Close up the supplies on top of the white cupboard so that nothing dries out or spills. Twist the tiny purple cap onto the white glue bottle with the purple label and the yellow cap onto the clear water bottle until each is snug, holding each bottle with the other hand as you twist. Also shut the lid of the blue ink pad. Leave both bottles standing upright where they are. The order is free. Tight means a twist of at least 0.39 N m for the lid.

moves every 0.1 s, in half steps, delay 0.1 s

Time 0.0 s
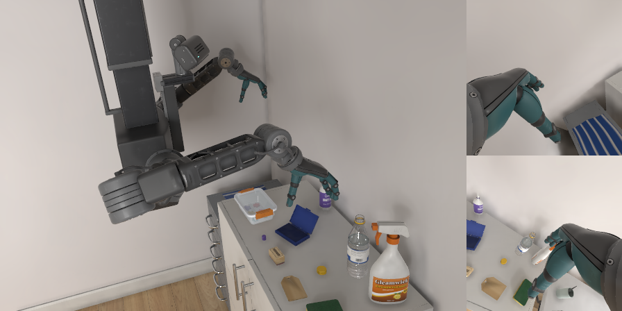C526 R543649481500600501595500531096t515488623i521606624m504606625r487607622e437611436 L514652702500600500405500469096t515512623i521394624m504394625r487393622e415652709

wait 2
Ri501500500r500489501
Ri502500500m501500500r500458494
Ri502500500m502500500r502437467
Rm502500500r503450448
Rr502479458
Rr501497480
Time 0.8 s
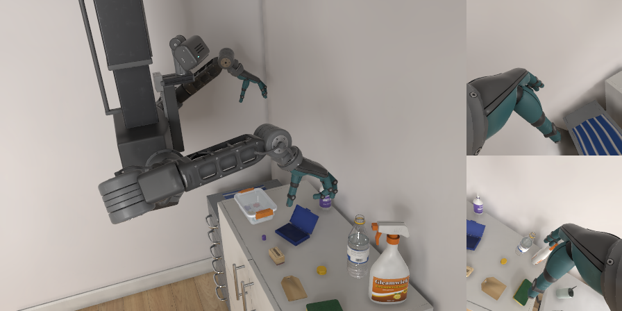C526 R543649481500600501595500531096t515488623i523605624m506606625r489542590e437611436 L514652702500600500405500469096t515512623i521394624m504394625r487393622e415652709

Rr500499493
Rr500500495
hold
R502506504500498502500
R503514510500496504500e516508495
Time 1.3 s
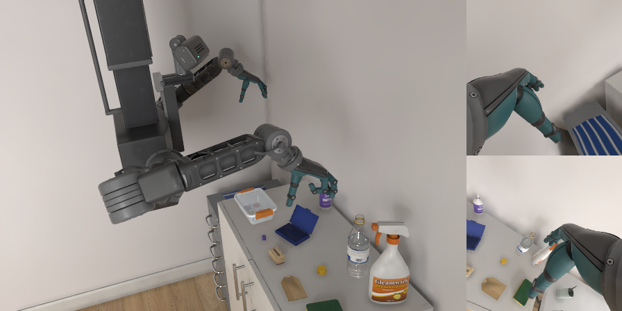C526 R543649481500600501595500531096t515488623i523606624m506606625r490540567e437611436 L514652702500600500405500469096t515512623i521394624m504394625r487393622e415652709

R505522518498494506500e525518489
R505530524498490506500e535526488
R506538530498488508500e543532486
R506544538497486510500e553538487
R508550546495482512500e563544487
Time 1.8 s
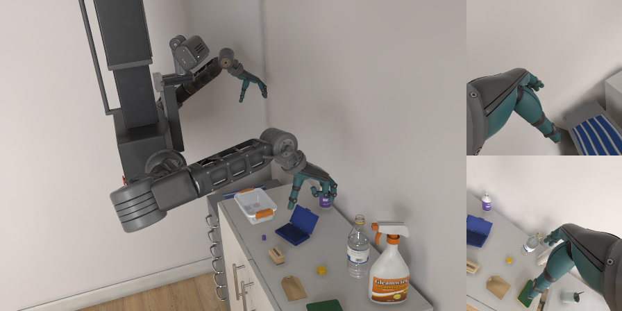C526 R544655486495600499593505537096t515488623i523606624m506606625r490540566e444616434 L514652702500600500405500469096t515512623i521394624m504394625r487393622e416652709

R507554552493480512500e571550490
R507556556493480510500e574558494
R505556562495480510500e576564500
R502556568495480510500e578568506
R500554570494478508500
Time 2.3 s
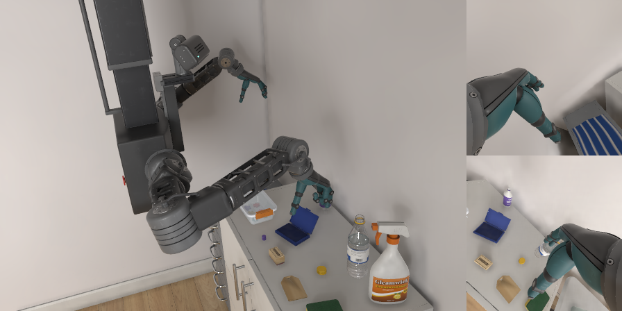C526 R545669500486599493584516552096t515488623i523606624m506606625r490540566e463630432 L514652702500600500405500469096t515512623i521394624m504394625r487393622e415652709

R498550574494478506500
R494546576496480506500
R492540576496480504500
R490536574496482502500
R490530574498484502500
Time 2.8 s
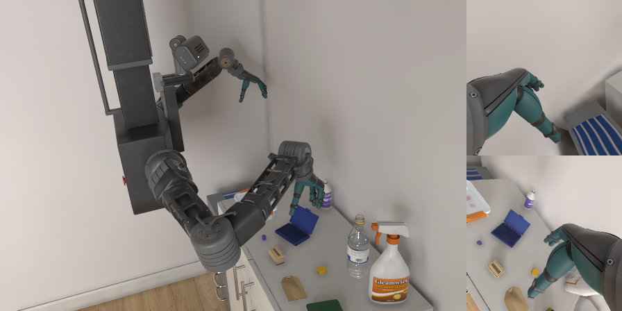C526 R544682519482597485572523566096t515488623i523606624m506606625r490540566e483650438 L514652702500600500405500469096t515512623i521394624m504394625r487393622e416652709

R488524569498486500500
R489520562498486500500e544554544
R487516553500488500500e536552544
R488512547500490500500e528544537
R490508540500494498500e522532531
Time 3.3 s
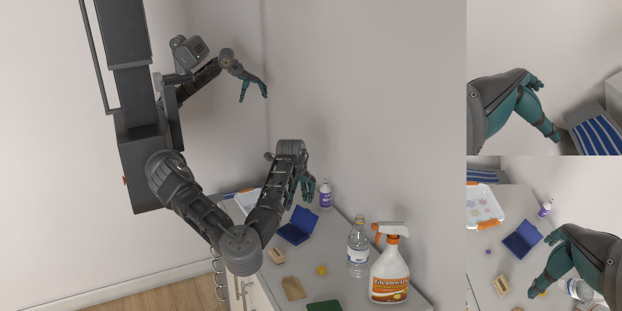C526 R540688536484597482562525574096t515488623i523606624m506606625r490540566e496665449 L514652702500600500405500469096t515512623i521394624m504394625r487393622e415652709

R492506532500496498500e517524525
R493504520500496500500e511518519
R495502510
hold
hold
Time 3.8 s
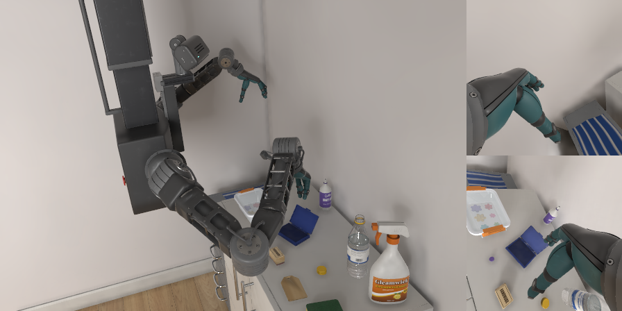C526 R538690543485597481559524577096t515488623i523606624m506606625r490540566e500671456 L514652702500600500405500469096t515512623i521394624m504394625r487393622e415652709

R500500500t500502501i500497501m500498500 L505512488492488498500
Rt500512501i500485501m500488500 L509528476482476493500
Rt500511501 L516544465477468489500
Rt500513501i501489500m500488500 L520554455475462487500
Rt500512500i501490500m500488500 L525560449475460485500
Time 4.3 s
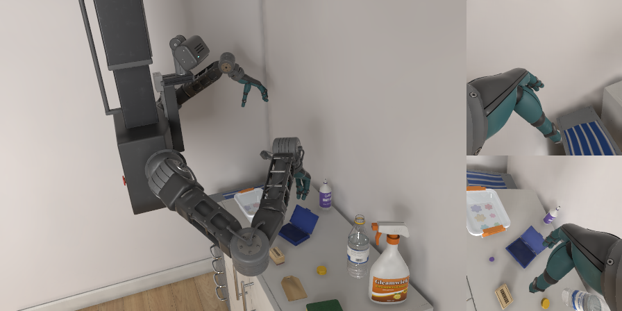C526 R538690543485597481559524577082t515498624i523592626m506597625r490540566e500671456 L516657697505599490410500456096t515512623i521394624m504394625r487393622e414654709

Rt500512500i500489500m500488500 L527562447475460483500
Rt500511500i500489500m500488500 L527564445477460481500
Rt500511500i500488500m500488500 L525566443477460481500
Rt500510500i500495500m500489500 L521566439479460479500
Rt500508500i500495500m500495500 L519568439481462477500
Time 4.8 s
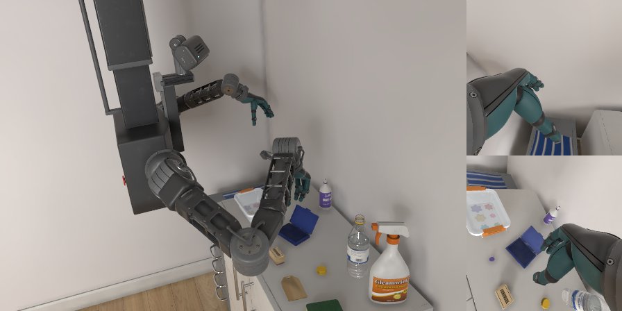C526 R538690543485597481559524577047t515515625i524576626m506578625r490540566e500671456 L523673683527593475432500427096t515512623i521394624m504394625r487393622e413660708

Rt500503500m500497500 L515568437483462473500
Rt500501499i500497499m500498499 L511566436483460473500
Rt501509498i499494499m500494499r500501498 L505564434485460471500
Rt500501500i500501500m501500500r500501500 L501564434488462469500
Ri500502501m500501501 L493564434490462467500e524576459
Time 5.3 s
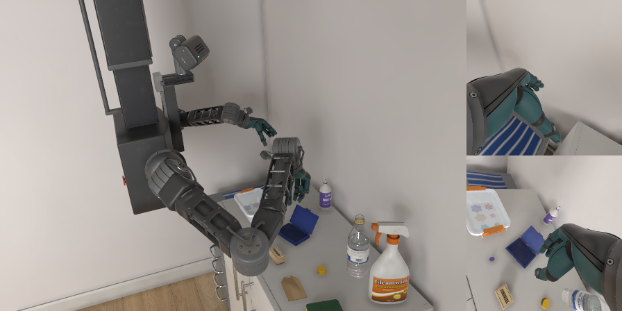C526 R538690543485597481559524577031t515523624i524569625m506570625r490540566e500671456 L528690666557579477462500408096t515512623i521394624m504394625r487393622e418675704

Rr500500501 L486562431492462466500
Rm500501500 L474556431494464466500
L466552430496466466500
L461546438498472468500e496582430
L463538446499478474500e480576429
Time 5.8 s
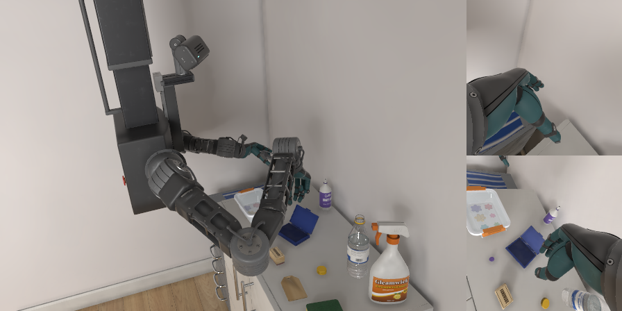C526 R538690543485597481559524577033t515523624i524572626m506571625r490541566e500671456 L524705649583556495494500400096t515512623i521394624m504394625r487393622e422696690

L476522469501488486500e480548451
L491508489e493516482
L502500504500498498500
L502498504
L500498500500500500500
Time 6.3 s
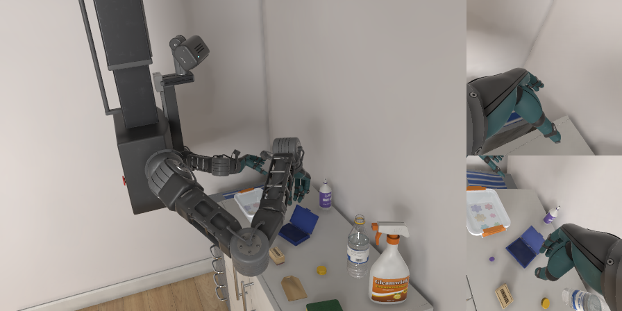C526 R538690543485597481559524577034t515523624i524572626m506571625r490541566e500671456 L519710642589545504504500400096t515512623i521394624m504394625r487393622e419707680

hold
R500490502e500490500 L500490500e500490500
R500476502e500476500 L500476500e500476500
R502460500e500462500 L502460500e500462500
R500450498e502456502 L502450500e502456500
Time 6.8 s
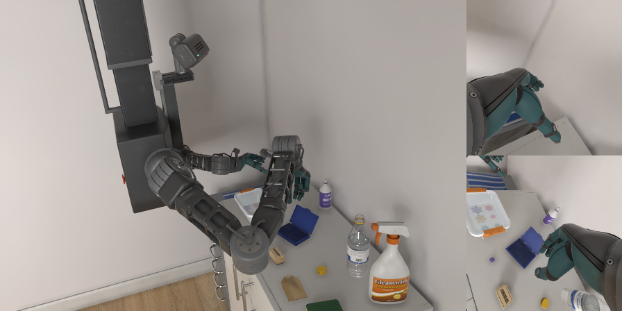C526 R538687543485597481559524577034t515523624i524572626m506571625r490541566e500668456 L519707641589545504504500400096t515512623i521394624m504394625r487393622e419705680

R500446500e502454502 L500446500e502456500
R500452500e502456500 L500452500e500456500
R500456500e500456500 L500456500e500456500
R500456500e500456500 L500458500e500456500
R500460500e498456498 L500462500e498456500
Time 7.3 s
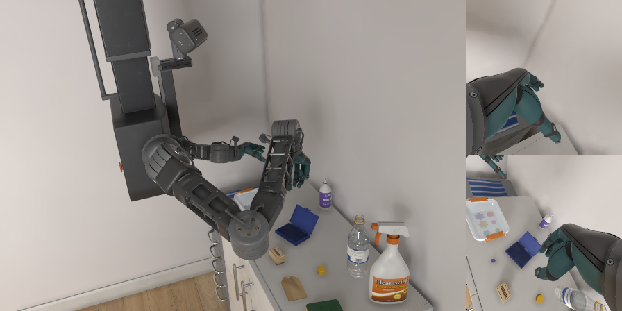C526 R538675543485597481559524577034t515523624i524572626m506571625r490541566e500657456 L519694642589545504504500400096t515512623i521394624m504394625r487393622e420693680

R500472500e496460496 L500472500e496458500
hold
hold
hold
hold
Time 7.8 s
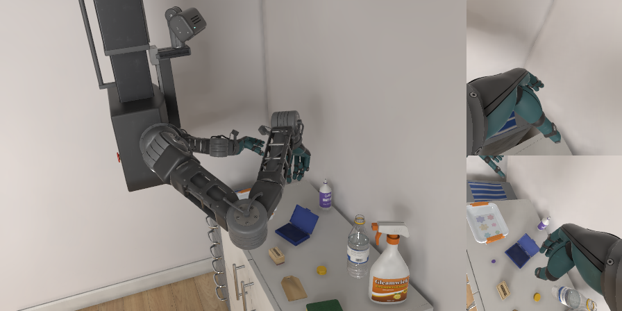C526 R538669543485597481559524577034t515523624i524572626m506571625r490541566e500649455 L519689642589545504504500400096t515512623i521394624m504394625r487393622e419685680

hold
B501500498
B505500488
B513500471
B521500454
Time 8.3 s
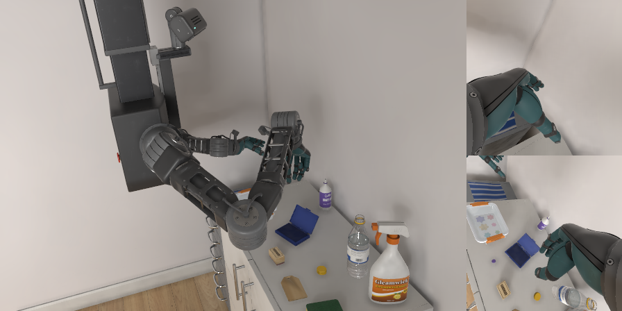C526 R538669542485597481560524576034t515523624i524572626m506571625r490541566e499649455 L520689641589545503503500400096t515512623i521394624m504394625r487393622e421685680

B527501442
B529503438
B527503442
B521503453
B513503470
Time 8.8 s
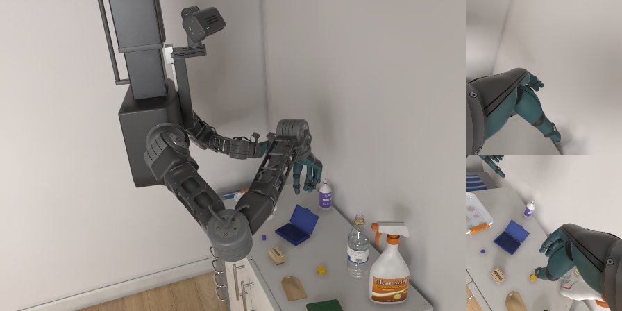C526 R544669523482597485574524563034t515523624i524572626m506571625r490541566e488649445 L546688623588545485484500401096t515512623i521394624m504394625r487393622e456685681

hold
hold
hold
hold
hold
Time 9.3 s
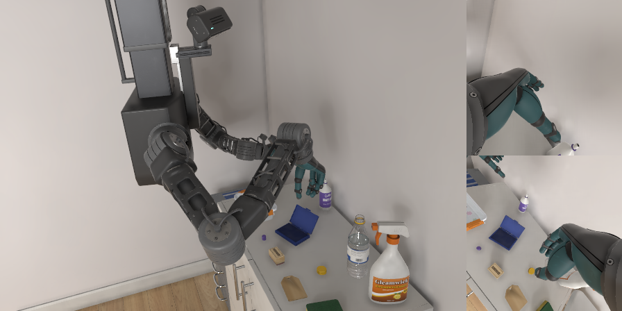C526 R544669518481597485577524559034t515523624i524572626m506571625r490541566e485649443 L551688618587545481478500402096t515512623i521394624m504394625r487393622e465685681

hold
hold
R505516524 L510526499t500496501i500505501m500505500r500505500e483516485
R512532549 L522554497e464534468
R514548571 L530580496t500496501i500507501m500505500r500505500e464536462
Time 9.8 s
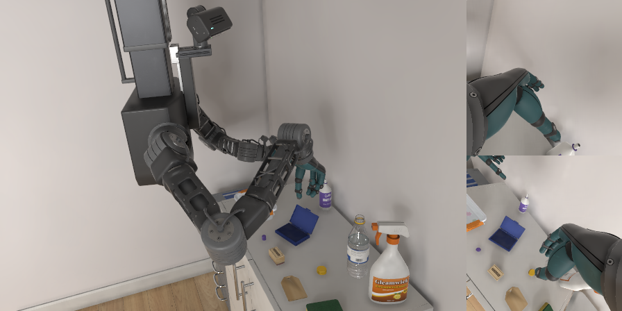C526 R545671521480597485577524559034t515523624i524572626m506571625r490541566e486650444 L553692618587546481478500402096t515510624i521398625m504397625r488396622e464687680

R518554581 L534588494t500495500i500504500m500505500r500505500e481524471
R520558587 L534586494t500489502i500505501m500502500e497512478
R518560587 L528574495t500497500i500501500m500502500e503508484
R516562585 L516544499i500499500m500501500
R516564585
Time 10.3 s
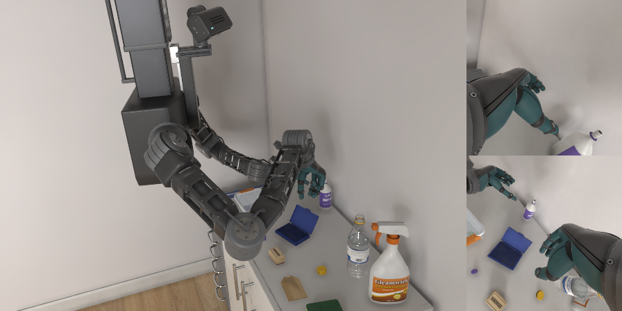C526 R550686543480597485577525559034t515523624i524572626m506571625r490541566e497661459 L561713616587545481478500402084t515501625i521404626m504402625r488402622e460692672

R518564583 L500500500
R516566581 L500500500
R514562571
R511558559500500498500
R508548540
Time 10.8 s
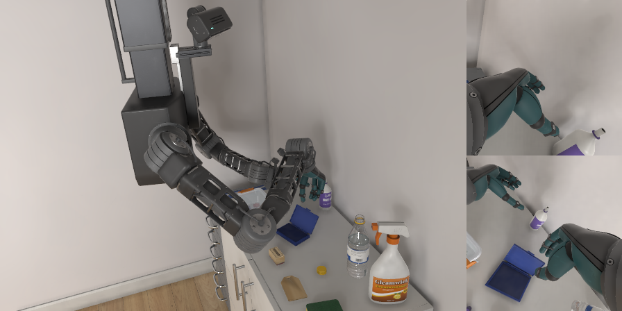C526 R553702563480597485577525559034t515523624i524572626m506571625r490541566e504670476 L561713616587545481478500402086t515503624i521403626m504402625r488402622e460693672

R505536526
R503520512
hold
hold
hold
R500520500
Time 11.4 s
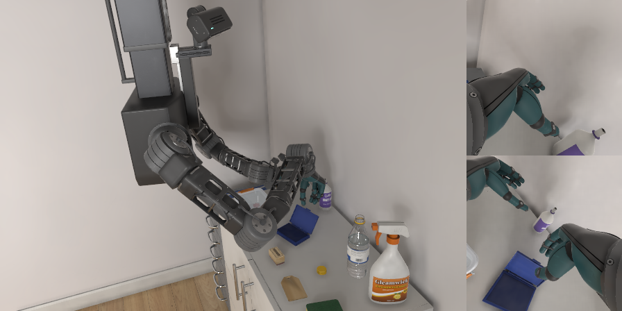C526 R554709568481597485577524559034t515523624i524572626m506571625r490541566e504673481 L561713616587545481478500402086t515503624i521403626m504402625r488402622e460693672

R498540500
R494544500500502500500
R494534498
R494528496
R492524494
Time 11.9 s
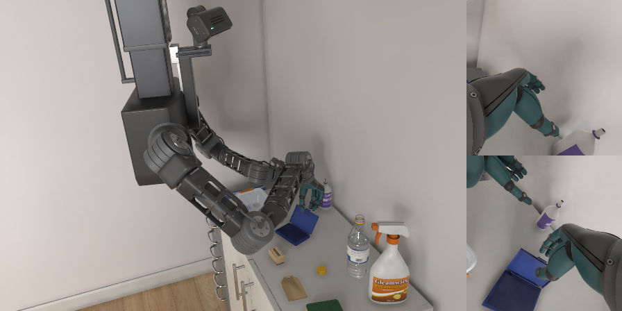C526 R553716568481597485578524558034t515523624i524572626m506571625r490541566e502675481 L561713616587545481478500402086t515503624i521403626m504402625r488402622e460693672

R492516496
hold
hold
hold
Rt500505500i500493499m500495500
hold
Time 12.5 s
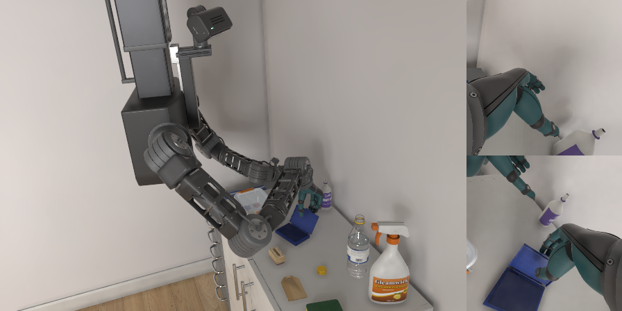C526 R552720567481597485578524558034t515523624i524572626m506571625r490541566e500676480 L561713616587545481478500402086t515503624i521403626m504402625r488402622e460693672

Rt500505500i500494500m500495500
Rt500505500i500496500m500495500
Rt500504500i500495500m500495500
Rt500504500i500495500m500495500
Rt500504500i500495500m500495500
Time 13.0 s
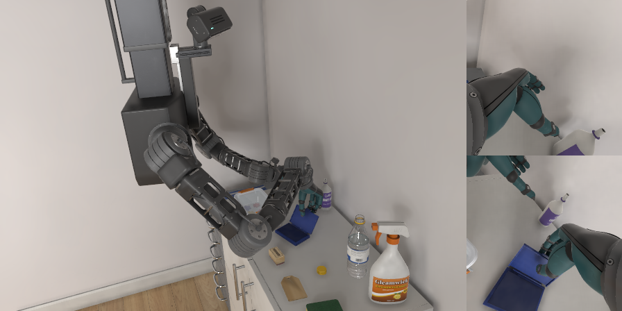C526 R552720567481597485578524558019t515530624i524563625m506564625r490541566e500676480 L561713616587545481478500402086t515503624i521403626m504402625r488402622e460693672

Rt500505500i500495500m500495500
Rt500505500i500495500m500495500
Rt500505500i500495500m500495500
Rt499505500i500494500m500495500
Rt499505500m500495500
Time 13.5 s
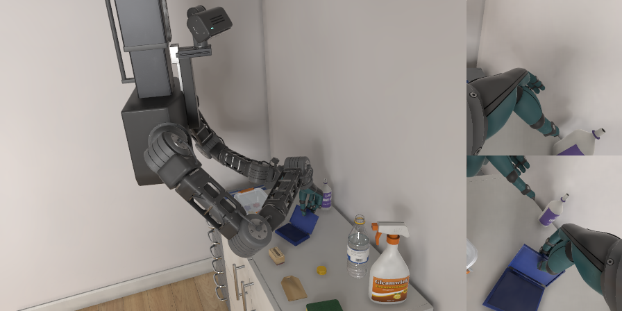C526 R552720567481597485578524558003t516537625i524555626m506555626r490541566e500676480 L561713616587545481478500402086t515503624i521403626m504402625r488402622e460693672

R496498496504500494500t500504499i499498499m500499499
R490494491511500485500t501509497i498496498m499498498r500500498
R483492487515500479500t502513495i498495497m499496497r500500497
R481490487517500477500i499494497r500500497
R481490487519498475500t501512496i499492497m500493497r500500497
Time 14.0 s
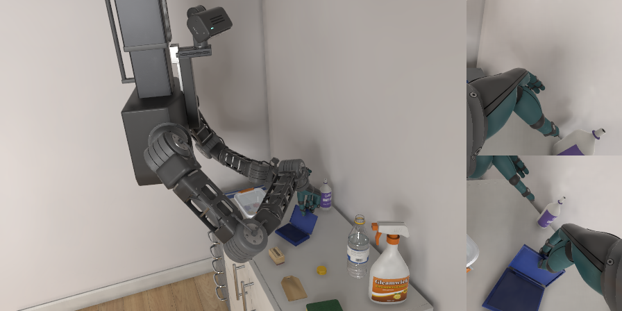C526 R551719566490599492580513559000t515539625i523553626m506554625r490541564e495677474 L561713616587545481478500402086t515503624i521403626m504402625r488402622e460693672

R481492487519498475500r500500497
R481496485519500477500r500500497
R481498487519500477500
R481498487517500475500t502512496r500501497e448496457
R479500485517500475500
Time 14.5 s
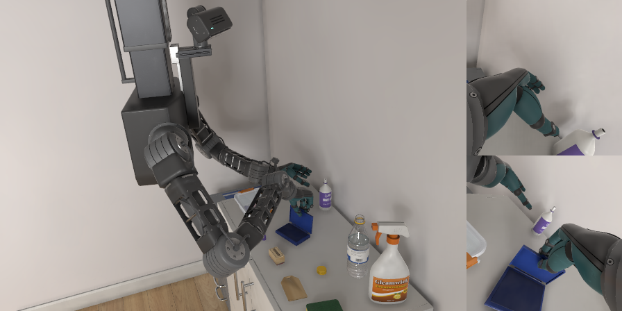C526 R547717563512599509579485559000t515539625i524552625m507553625r490541560e482678462 L561713616587545480478500402086t515503624i521403626m504402625r488402622e460693672

R483502489515498481500
Ri498494498m499495498r500501498
R500500500502500498500
R502500500
hold
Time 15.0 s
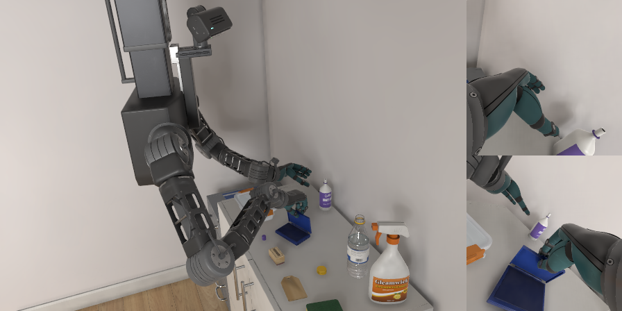C526 R544716561525595519576469557000t515539625i524552626m506553625r490542556e474677456 L561713616587545481478500402086t515503624i521403626m504402625r488402622e460693672

R498500498498500504500t501507498i499497499m500497499
R494500496494500508500t500499500i501500500m501500500
R490498491489500511500t500498500i500502500m500502500
R485498489489500513500t500496500i500505500m500504500
R481496487489500515500t500491500i500512500m500511500r500499503
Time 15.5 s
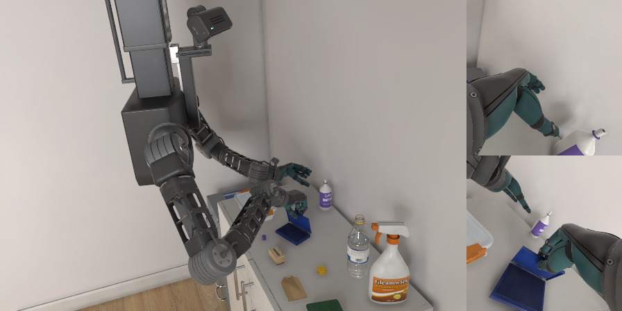C526 R543716560520597515577475558002t515537625i525553626m507554626r490543556e475676455 L561713616587545481478500402086t515503624i521403626m504402625r488402622e460693672

R477500483489500515500t500482500i500518500m500518500r500499505
R475502481489500513500t500485500i499516500m500516500r500498506
R473508481489500513500r500499505
R475512481489500513500r500499505
R477516481489500513500
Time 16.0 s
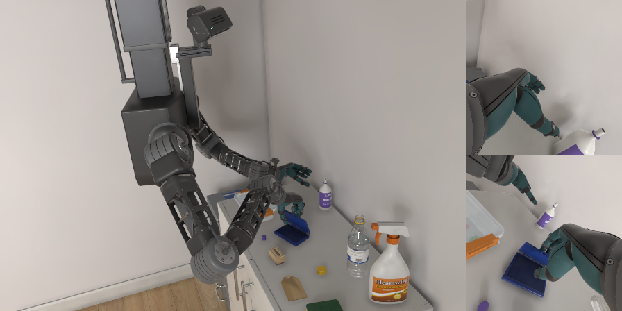C526 R537717556509599506579489560037t515520625i524572626m507573626r490541562e477673454 L561713616587545481478500402086t515503624i521403626m504402625r488402622e460693672

R477518483493500512500t500500499
R479522485
R479526485
R481526487
R485524489
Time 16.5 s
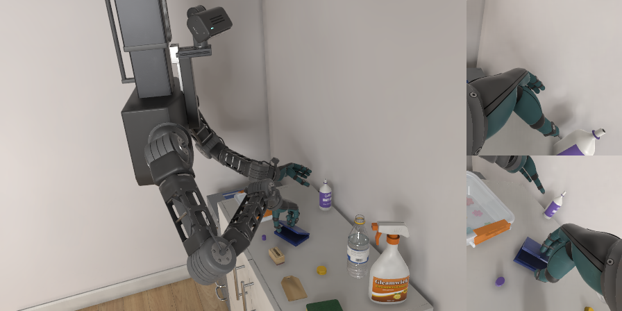C526 R530722551500600500580500560040t515519624i523574626m507574626r490540566e474672451 L561713616587545481478500402086t515503624i521403626m504402625r488402622e460693672

R488522491
R492520492
R494516496
R498510498
R500504500
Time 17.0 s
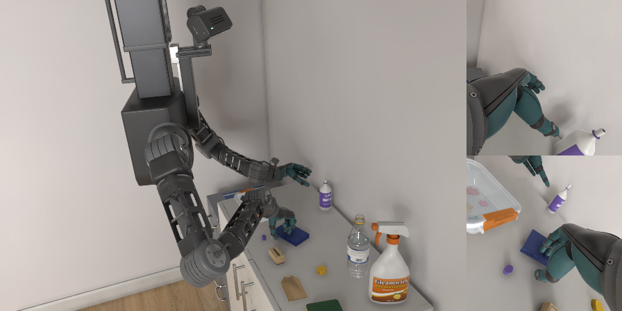C526 R527728548500600500580500560040t515519624i523574626m507574626r490540566e471672450 L561713616587545481478500402086t515503624i521403626m504402625r488402622e460693672

hold
Ri500501500
hold
R500486500
R500458500i501502500
R502446504498510500500i500501500
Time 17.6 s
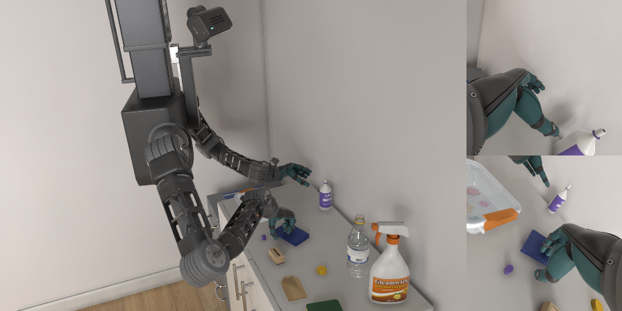C526 R527726548500600500580500560040t515519624i523574625m507574625r490540566e471672449 L561713616587545481478500402086t515503624i521403626m504402625r488402622e460693672

R504458506498524500500
R501474516500538500500i500499500e510530531
R495482522500548500500
R485486523500554500500
R467492520500556498500
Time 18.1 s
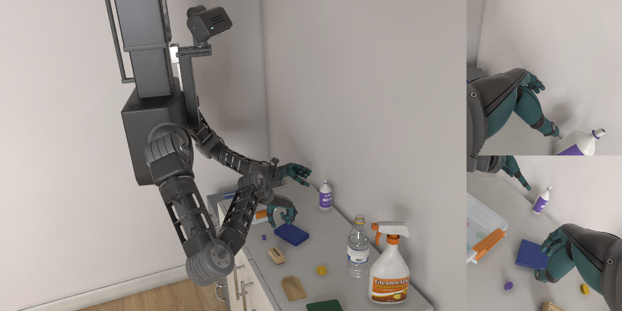C526 R527717552500600500594500534040t515519624i524574625m507574625r490540566e474676455 L561713616587545481478500402086t515503624i521403626m504402625r488402622e460693672

R449500513498556498500
R438508503498554500500
R438512497500552500500
R444516493500548500500e468534536
R458516494498542500500
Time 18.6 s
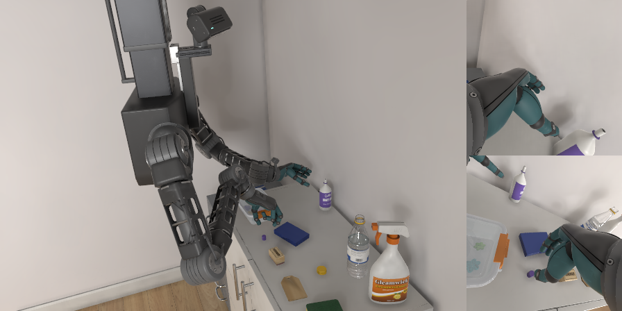C526 R513718553500600501599500485040t515519624i524574625m507574625r490540566e467690469 L561713616587545481478500402086t515503624i521403626m504402625r488402622e460693672

R474516495498538500500
R486514497498528500500
R494508500500514500500
R498502500
hold
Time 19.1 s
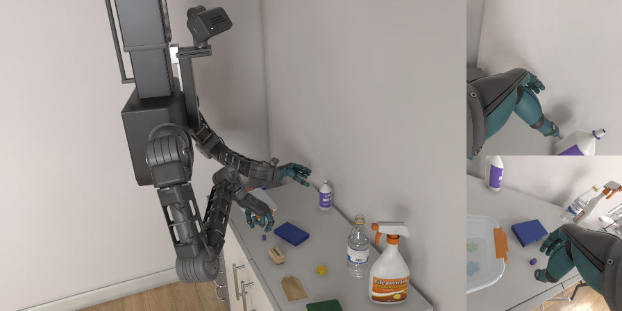C526 R508721552500600500592500461040t515519624i524574625m507574625r490540566e462696476 L561713616587545481478500402086t515503624i521403626m504402625r488402622e460693672

hold
R510520501t500504501i500495500m500495500
R518540501
R514542501t500504500i500495500m500495500
R506534500t500505500i500494500m500494500
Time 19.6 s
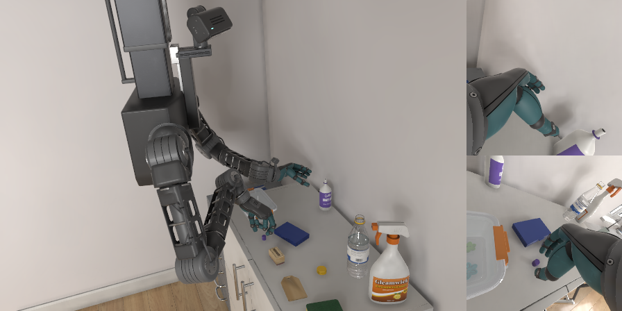C526 R510726552500600500592500461032t515522625i524570625m507570625r490540566e461696475 L561713616587545481478500402086t515503624i521403626m504402625r488402622e460693672

R500528500t500505500i500495500m500495500
R500524500t500504500i500494500m500494500
R500514500t500505500i500494500m500494500
Rt500505500i500494500m500494500
Rt500505500i500494500m500494500
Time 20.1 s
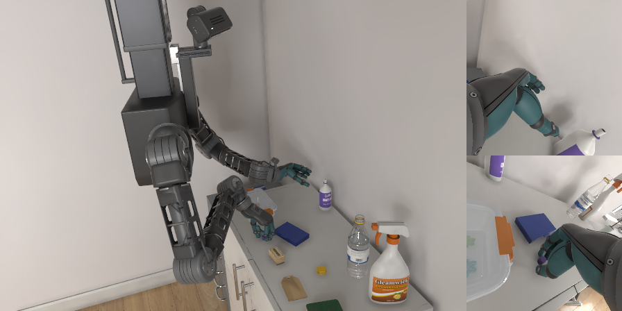C526 R511732552500600500592500461017t516529625i524561626m507561626r490540566e460696475 L561713616587545481478500402086t515503624i521403626m504402625r488402622e460693672

Rt499505500i500494500m500494500
R500500500t499505500i500494500m500494500
Rt500501499i500495499m500498499
Rt501507498i499497499m499497498
Rt501512496i498496498m499496497r500500497
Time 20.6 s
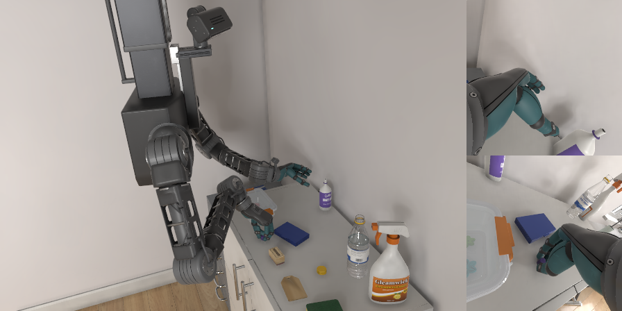C526 R511732552500600500592500461008t515531625i525554626m507555626r490540566e460696475 L561713616587545481478500402086t515503624i521403626m504402625r488402622e460693672

Rt502516495i498496498m499494497
Ri498494497r500500497
R500496500i498493497m500493497r500500497 L498498498500502500500
R500474500500498500500t501512496e512496499 L493496484500508500500
R504450500500492500500r500500497e522492497 L484492467500512500500
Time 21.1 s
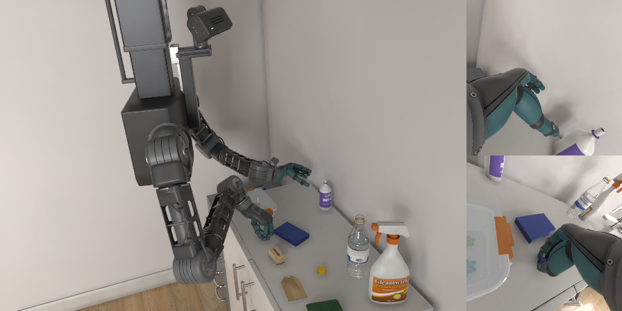C526 R511731552500600500592500461006t515534624i523555625m506555625r490540561e460696475 L561713616587545480477500403086t515503624i521403626m504402625r488402622e460693672

R524440499498478500500 L477492447500510500500
R544442500498464500500t501513496r500501497 L475496433
R564440501500456500500 L489504435500494500500
R576436504500452500500 L505510448500486500500e521522435
R584434510500452500500r500501498 L508508470
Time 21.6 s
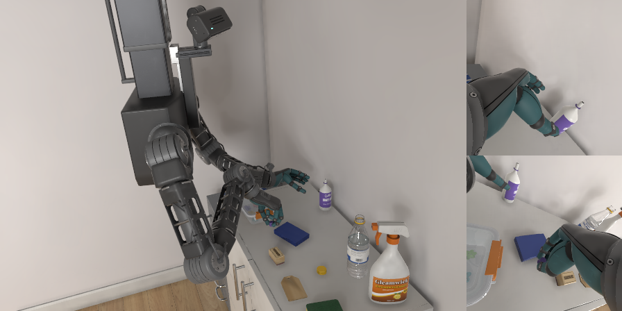C526 R519718553500600499599500484006t515534624i523555625m506555625r490541558e469691471 L556712603586546476473500404086t515503624i521403626m504402625r488402622e460696665

R583436516500452502500e565460487 L505502490500496500500
R579440524502452502500e564460493
R579442526502450500500
R577448530500448500500 L500500500
R572450536500446500500
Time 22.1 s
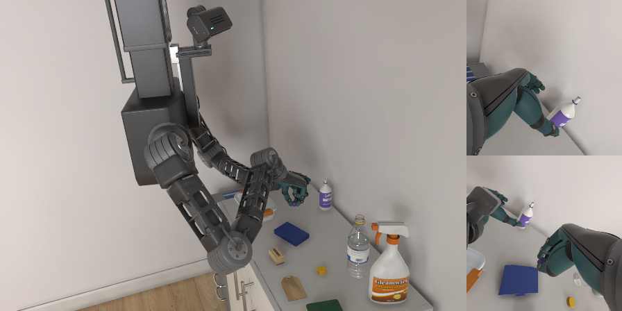C526 R542700558500600499594500533006t515534624i523555625m506555625r490542556e486681469 L557713599587545481478500402086t515503624i521403626m504402625r488402622e462698659

R566456543502444500500
R560462545502444502500
R552470549500442502500
R545476552500442500500
R537482556502440500500
